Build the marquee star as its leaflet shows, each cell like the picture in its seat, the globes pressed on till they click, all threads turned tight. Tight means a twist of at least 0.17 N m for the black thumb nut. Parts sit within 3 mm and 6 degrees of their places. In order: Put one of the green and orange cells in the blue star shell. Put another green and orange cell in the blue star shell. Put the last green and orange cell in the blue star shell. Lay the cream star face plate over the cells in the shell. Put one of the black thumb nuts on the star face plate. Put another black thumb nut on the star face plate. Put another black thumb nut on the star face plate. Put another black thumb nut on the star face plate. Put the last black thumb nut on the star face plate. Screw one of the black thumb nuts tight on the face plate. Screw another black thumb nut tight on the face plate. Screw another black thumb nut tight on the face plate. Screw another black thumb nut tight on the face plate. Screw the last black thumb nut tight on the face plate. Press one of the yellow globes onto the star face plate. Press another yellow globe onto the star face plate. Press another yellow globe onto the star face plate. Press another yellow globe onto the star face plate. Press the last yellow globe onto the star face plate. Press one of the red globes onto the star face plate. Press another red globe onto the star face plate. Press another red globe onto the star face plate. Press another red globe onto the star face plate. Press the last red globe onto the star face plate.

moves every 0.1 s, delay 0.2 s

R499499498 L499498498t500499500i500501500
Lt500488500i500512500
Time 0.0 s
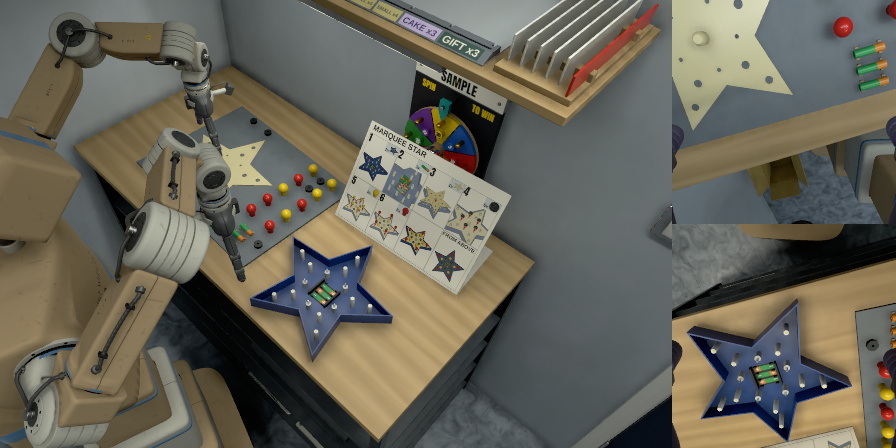C550 R446716410500600500453500588126t500426646i500574647e444638354 L420724509500600500547500412126t500575646i500426647e367647493

hold
L499498498t500489500i500511500
Lt500493500i500510500
Lt500494500i500511500
Lt500495500i500511500
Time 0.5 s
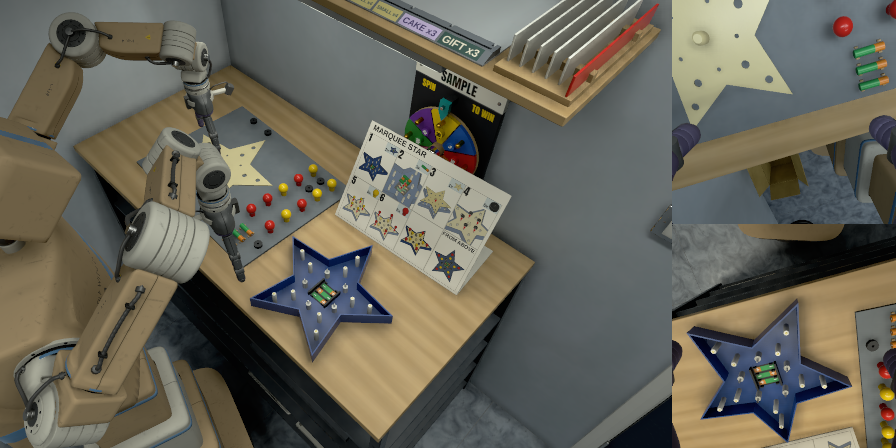C550 R446716410500600500453500588126t500426646i500574647e444638354 L420724509500600500547500412106t500562646i500439647e367647493

Lt500494500i500511500
Lt500493500i500511500
L499498498t500493500i500511500
L499497497t500492500i500511500
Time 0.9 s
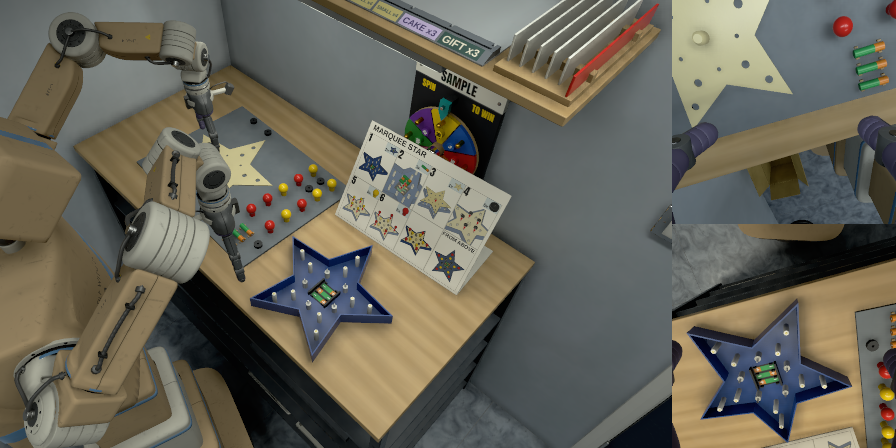C550 R446716410500600500453500588126t500426646i500574647e444638354 L420724509500600500547500412086t500554646i500452647e367647493

L499497496t500492500i500512500
Lt500492500i500512500
Lt500492500i500512500
Lt500491500i500513500
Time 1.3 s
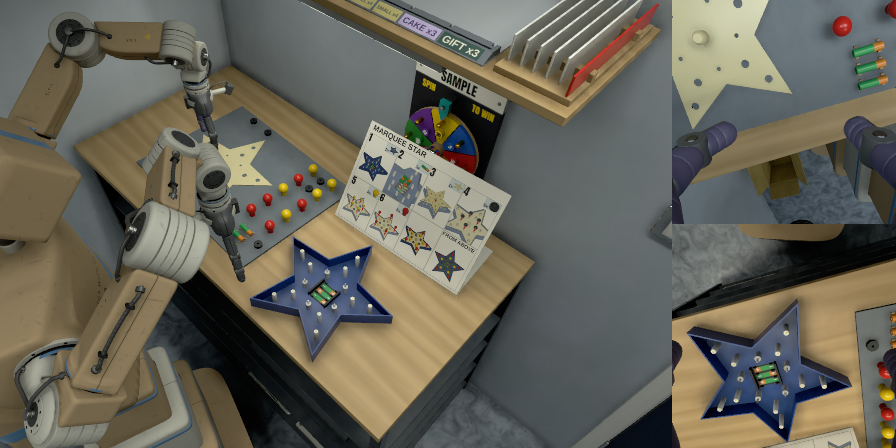C550 R446716410500600500453500588126t500426646i500574647e444638354 L420724508500600500547500412063t500545646i500465647e367647493

Lt500489500i500513500
L499498498t500488500i500506500
R499495498e502501503 L499494498t500487499i500506499e502496498
R499488498e505498504 L499488498t500487499e503491499
